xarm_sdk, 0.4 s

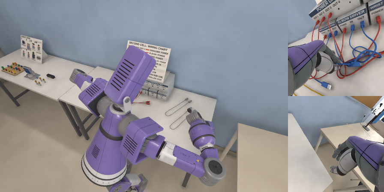R 467 -307 192, 7 6 -100, 78 -62 2, 25, tips 15 27 124, 24 67 125, 7 66 125, -10 41 66. L 327 446 51, 1 2 -100, -60 -80 -2, 0, tips 16 -44 124, 23 -52 125, 7 -49 125, -11 -43 55. Base. Camera -219 -502 1113, 48 54 -69, 72 -69 -3
right.set_servo_cartesian([466.7, -306.7, 192.2, 178.8, -5.3, 51.7])
right.set_gripper_position(222)
right.move_thumb(14.9, 26.6, 124.2)
right.move_index(23.5, 66.8, 125.5)
right.move_middle(6.6, 66.4, 125.0)
right.move_ring(-9.9, 40.5, 65.8)
left.set_servo_cartesian([327.2, 445.5, 50.8, -179.1, 0.3, -36.8])
left.set_gripper_position(0)
left.move_thumb(15.8, -44.4, 123.6)
left.move_index(23.5, -51.8, 124.7)
left.move_middle(6.6, -49.1, 125.1)
left.move_ring(-10.8, -42.9, 55.3)
base.move(0.0, 0.0, 0.0)

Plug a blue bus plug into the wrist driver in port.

right.set_gripper_position(227)
right.move_thumb(15.1, 26.1, 124.2)
right.move_index(23.6, 66.3, 125.5)
left.set_servo_cartesian([323.5, 455.2, 45.6, -179.2, 0.3, -41.4])
left.move_thumb(16.2, -58.5, 117.7)
left.move_index(21.9, -45.9, 122.3)
left.move_middle(5.4, -41.2, 120.7)
left.move_ring(-10.8, -42.9, 55.2)
